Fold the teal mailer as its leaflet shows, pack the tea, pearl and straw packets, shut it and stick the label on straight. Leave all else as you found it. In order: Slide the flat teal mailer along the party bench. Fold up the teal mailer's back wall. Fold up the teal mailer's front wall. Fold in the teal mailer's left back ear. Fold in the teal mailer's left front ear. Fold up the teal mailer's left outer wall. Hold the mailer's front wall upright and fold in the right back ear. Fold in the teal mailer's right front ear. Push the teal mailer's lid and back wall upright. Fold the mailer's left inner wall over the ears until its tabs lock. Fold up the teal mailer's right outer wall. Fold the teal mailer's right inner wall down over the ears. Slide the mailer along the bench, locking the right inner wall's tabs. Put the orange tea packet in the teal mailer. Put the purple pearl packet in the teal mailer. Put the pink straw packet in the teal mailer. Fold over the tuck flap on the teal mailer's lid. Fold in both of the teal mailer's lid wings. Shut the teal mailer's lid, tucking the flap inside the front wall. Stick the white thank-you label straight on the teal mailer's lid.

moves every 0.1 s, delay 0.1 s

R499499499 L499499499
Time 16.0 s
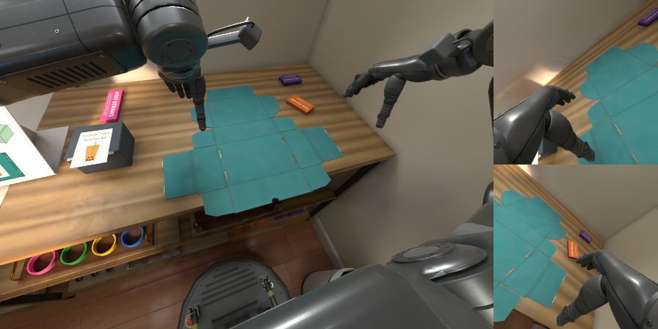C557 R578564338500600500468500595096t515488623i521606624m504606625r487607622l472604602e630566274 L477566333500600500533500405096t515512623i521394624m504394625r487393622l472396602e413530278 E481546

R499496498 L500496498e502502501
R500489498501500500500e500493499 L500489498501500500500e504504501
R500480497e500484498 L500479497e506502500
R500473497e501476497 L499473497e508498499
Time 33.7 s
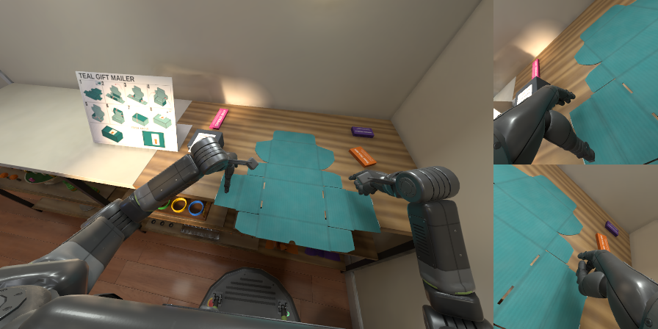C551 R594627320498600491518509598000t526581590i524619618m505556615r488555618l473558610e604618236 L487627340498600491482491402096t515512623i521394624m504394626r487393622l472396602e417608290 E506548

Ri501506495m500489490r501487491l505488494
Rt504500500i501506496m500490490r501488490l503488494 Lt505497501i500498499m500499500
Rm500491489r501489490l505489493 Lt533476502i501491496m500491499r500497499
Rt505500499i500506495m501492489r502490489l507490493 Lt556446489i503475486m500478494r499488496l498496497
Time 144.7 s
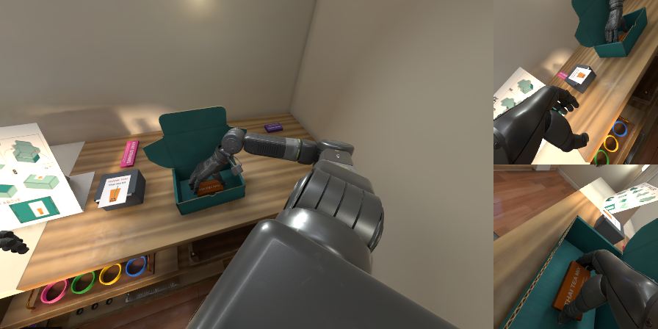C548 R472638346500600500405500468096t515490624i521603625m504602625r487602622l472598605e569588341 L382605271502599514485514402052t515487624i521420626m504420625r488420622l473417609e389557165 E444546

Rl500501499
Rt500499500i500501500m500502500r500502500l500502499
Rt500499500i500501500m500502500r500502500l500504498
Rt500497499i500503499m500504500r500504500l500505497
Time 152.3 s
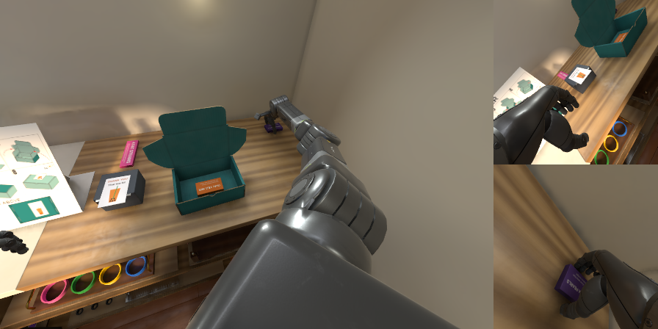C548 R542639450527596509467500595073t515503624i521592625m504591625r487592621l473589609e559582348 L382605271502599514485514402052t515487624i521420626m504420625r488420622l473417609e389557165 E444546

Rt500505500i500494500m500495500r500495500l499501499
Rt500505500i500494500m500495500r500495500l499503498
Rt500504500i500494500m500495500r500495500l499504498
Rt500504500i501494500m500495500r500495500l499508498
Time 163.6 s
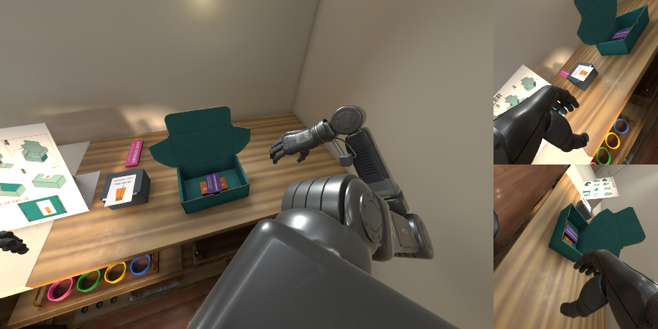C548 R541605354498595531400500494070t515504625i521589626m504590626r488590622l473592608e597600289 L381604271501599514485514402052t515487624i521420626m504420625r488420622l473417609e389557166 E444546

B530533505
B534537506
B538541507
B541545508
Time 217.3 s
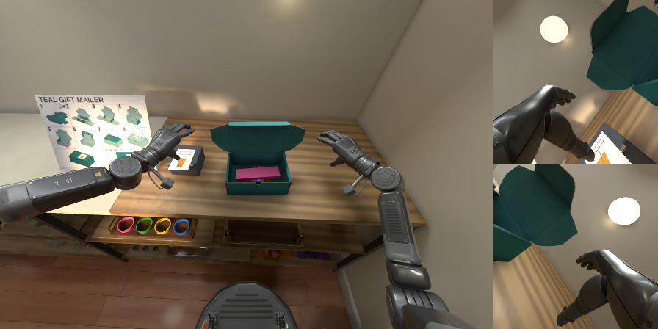C548 R579614371486568572453432556096t515488623i521606624m504606625r487607622l472604602e594624252 L445604370513568572454568443096t515512623i521394624m504394625r488393621l473399604e374563270 E500545

Lt505462502
Lt503470500
Lt503474499
hold
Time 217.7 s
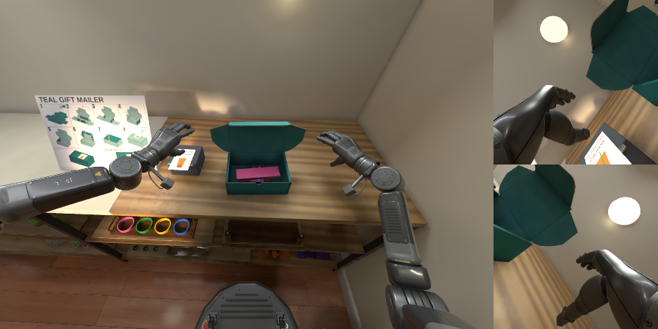C548 R579614371486568572453432556096t515488623i521606624m504606625r487607622l472604602e594624252 L445604370513568572454568443067t520476626i521394624m504394625r488393621l473399604e374563270 E500545

Lt501492499
hold
hold
R490500514500498500500 L511505514500502500500
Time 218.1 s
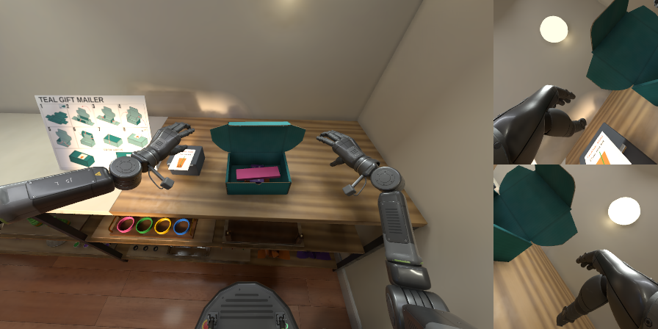C548 R579614371486568572453432556096t515488623i521606624m504606625r487607622l472604602e594624252 L445604370513568572454568443052t521461625i521394624m504394625r488393621l473399604e374563270 E500545

R479501528500497500500 L521512529500503500500
R472502538500496500500e483495537 L528516539500504500500
R473503538500496500500e482494537 L526516539500504500500
R473502536500496500500e482491536 L526515538501505500500
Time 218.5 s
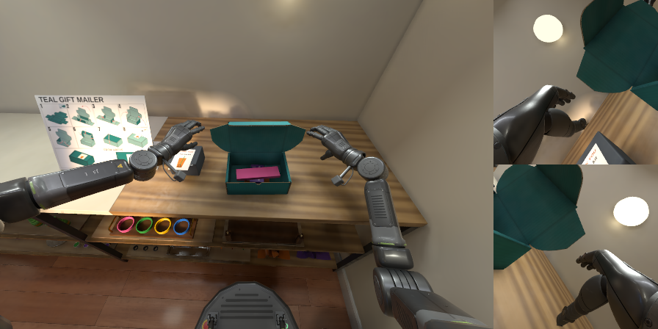C548 R571615382483569571451432554096t515488623i521606624m504606625r487607622l472604602e590622261 L453609381516568571452568445052t521461625i521394624m504394625r488393621l473398604e380567278 E500545

R473501535501496500500 L526515536501505500500
R473501534501496500500 L526513535501504500500
R474501532501496500500 L526512533500504500500
R479500516 L521508516e524513514
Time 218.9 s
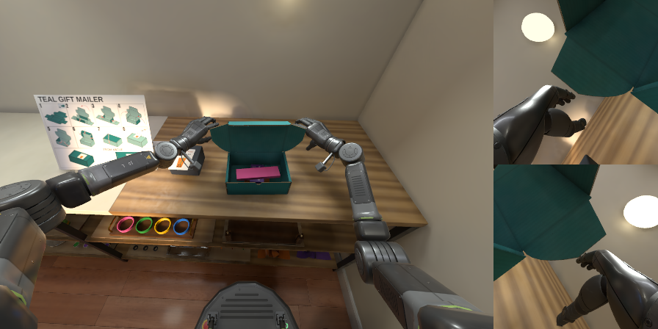C548 R560616397479568570448432551096t515488623i521606624m504606625r487607622l472604602e583617276 L463615396521568570448569449052t521461625i521394624m504394625r488393621l473398604e393577289 E500545

R484499497 L516503497e507496508
R493499484500503500500 L508496485502497500500
R500499482500507500500 L501498482501493500500
R504498484500511500500 L496498484500489500500e495480503
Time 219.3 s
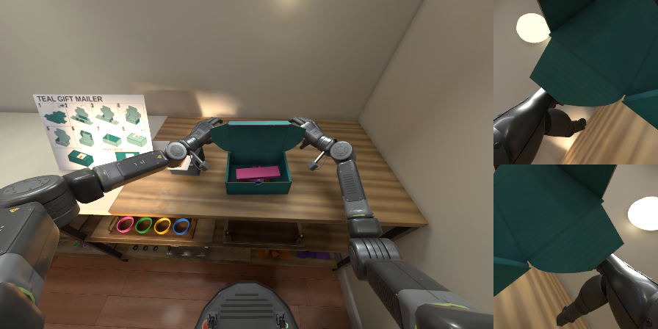C548 R554617396480568570448432551096t515488623i521606624m504606625r487607622l472604602e580617277 L469616396520568571449569449052t521461625i521394624m504394625r488393621l473398604e398578293 E500545

R504499485500513500500 L495500485499486500500
R503499485500514500500e483515480 L496500485500485501500
R502500483500514500500e481515481 L498501483500486501500
R498500482500513499500e481514481 L503501481500488501500
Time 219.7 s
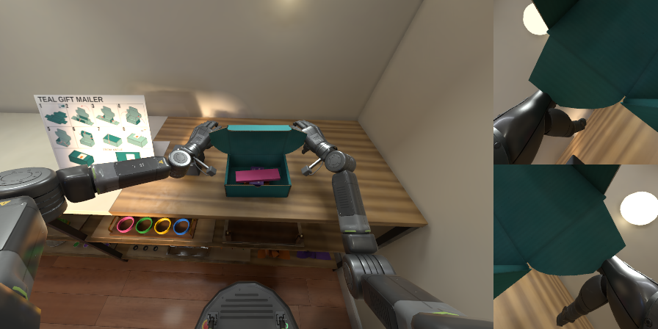C548 R557617390492568573458432560096t515488623i521606624m504606625r487607622l472604602e576623270 L466617390507568573460569440052t521461625i521394624m504394625r488393621l473398603e396572294 E500545

R493500481500511499500e480513482 L508501480500490501500
R488500481500509499500e476511482 L514500480500491501500
R485500482500509499500e471510483 L517500481500492501500
R484501484500509499500e469509485 L519500484500492501500
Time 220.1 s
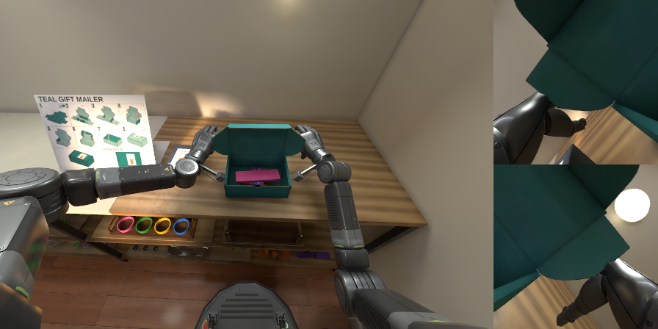C548 R554617383501568573467431565096t515488623i521606624m504606625r487607622l472604602e570628262 L468617383498568573468569435052t521461625i521394624m504394625r488393621l473398603e397573294 E500545

R482502486500509499500e470507487 L520501487500492501500
R481501490500507499500e473505490 L522500490500493501500
R481500493500505499500e478502493 L521499492500495501500
R488500496500503499500e486501497 L514499495500497501500
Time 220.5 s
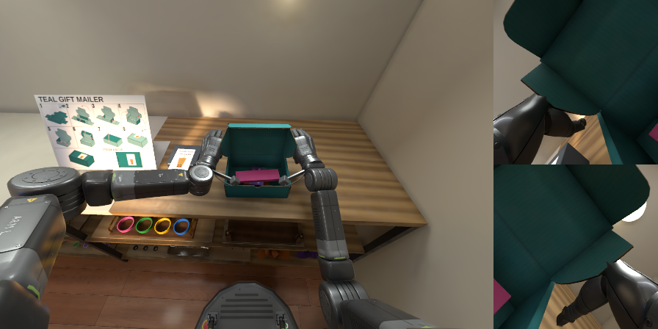C548 R548617379508568573473431568096t515488623i521606624m504606625r487607622l472604602e560631257 L475618378491568572474568432052t521461625i521394624m504394625r488393621l473398603e403576298 E500545

R494500497e493500499 L507498498
Re497500500 L503498499
Ri500499501
hold
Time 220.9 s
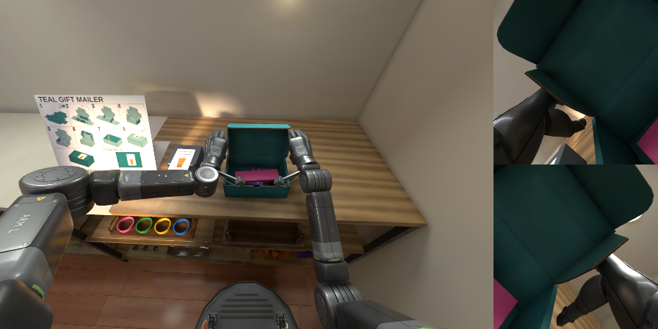C548 R546617378510568573474431568096t515488623i521606624m504606625r487607622l472604602e557631256 L477618378489569572475568431052t521461625i521394624m504394625r488393621l472398603e405577299 E500545

R496500499500501499500 L503499498
R492501498500502499500e489500498 L505501496501502500500i501500500
R490503493500502499500e492502494 L506503491501503500500
R491504485501501499500e501504485 L506506483503503500500
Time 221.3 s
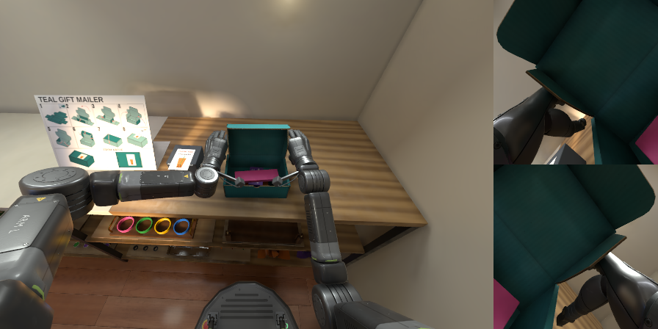C548 R545618378511568572476431568096t515488623i520605624m504606625r487607622l472604602e555631256 L477618377490568572475569432052t521461625i520394624m504394625r488393621l472397603e405577299 E500545

R493507478503500499500e509506477 L506508477505503501500i502502501
R494510475506499498500e511507470 L506510475507503501500i504505502
R495512474508497496500i503500500e511506467 L506512476508504503500i505507502
R497515476508495494500 L504514478508506506500i506506502
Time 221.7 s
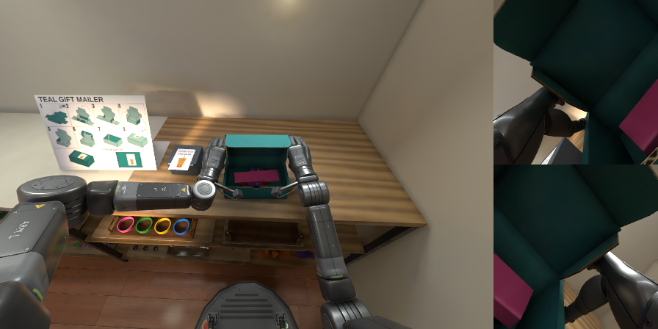C548 R544620370509564576477427564096t515488623i519605624m504606625r487607622l472604602e560633248 L477621370493563577474574437051t521461625i520397625m504394625r488393621l472397603e403580296 E500545

R498517479508493491500 L503515482508507509500i506501501
R498521481507493489500i504500500 L503519483507508510500i505501501
R498519486505494490500i504499500 L504516487505506509500i503496499
R497513492i504498501 L505509492502504506500i502491497
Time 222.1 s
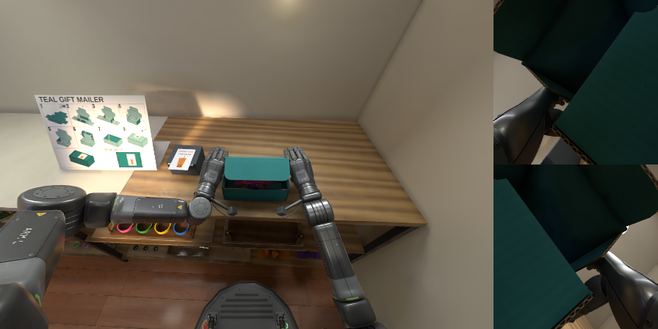C548 R545626362507554584465423553096t515488623i520606624m504606625r487607622l472604602e568634237 L476627364495554584463577448049t521461625i523401626m504394625r488393621l472397603e400584293 E500545

Ri504497501 Li501486495
Ri504496501 Li500486494
Ri504496501 L507499499501501502500i501487494
Ri504496501
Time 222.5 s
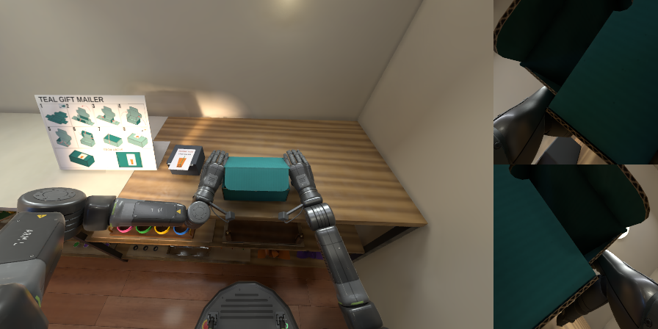C548 R545627361507553584463423552096t515488623i520601625m504606625r487607622l472604602e572634234 L476629363495554584460576449053t521461625i520391623m504394625r488393621l472397603e400585292 E500545

Ri504495502 Li505493497
R500499500500500500500i504495502 L500499500500500500500i507498499
Ri504496501 Li508503501
R500500500i503500500 Li507508503
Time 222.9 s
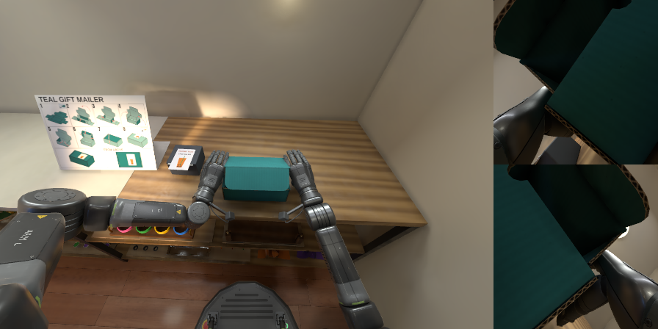C548 R545627361505553584464422551096t515488623i522596627m504606625r487607622l472604602e572634234 L475630363495554584461577449055t521461625i523389622m504394625r488393621l472397603e400585292 E500545

Li503507503
Li499507503
Ri501503499 Li494507502
R498501500500500498500 L506499499500501501500i491507502
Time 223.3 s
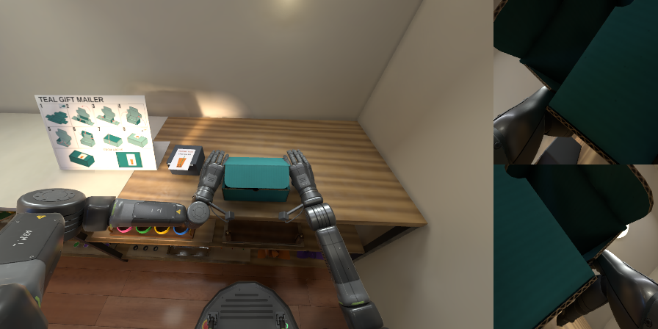C548 R545627361506553584463422551096t515488623i523596627m504606625r487607622l472604602e572634234 L475629363495554584461577449050t521461625i524397625m504394625r488393621l472397603e400585291 E500545

R496503501500500496500i500502500 L509498497500501502500i491502500
R495503501499500496500i500502500 L510498497500501502500i494496498
R496503500 L507498498500501502500i500488496
Lt499499498i508486496
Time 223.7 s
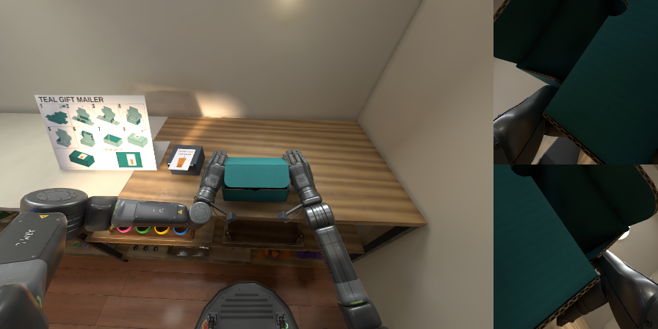C548 R545628361507553584461424552096t515488623i520599626m504606625r487607622l472604602e571634235 L477629362495554584459576449048t521461625i513403626m503394625r488393621l472397603e401586292 E500545

Ri502501500 Lt497502499i509486496
Ri503501499 Lt497502499i510486495
Ri503501499 Lt500499500i511486494
Ri504502499 Lt502498500i511486494
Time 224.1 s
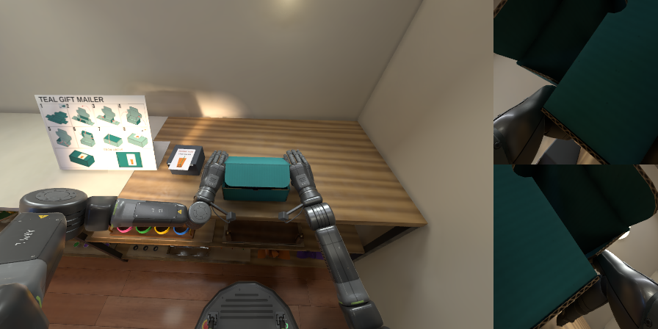C548 R545628361507554584462424552096t515488623i519597626m504606625r487607622l472604602e572634235 L476629362494554584460576449053t519462624i517394624m504394625r488393621l472397603e400586292 E500545

Ri505502500 Lt502499501i510488495
Ri505501501 Li507491496
hold
Ri506501500
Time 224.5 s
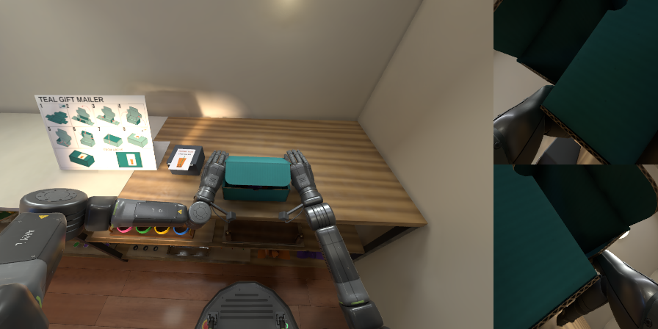C548 R546628361507553584462423552096t515488623i519599626m504606625r487607622l472604602e572634235 L476629362494554584460576448053t520461625i519391623m504394625r488393621l472397603e400586292 E500545

Ri507502499
Ri507505498
Ri506509497 Li506494498
Ri506511496
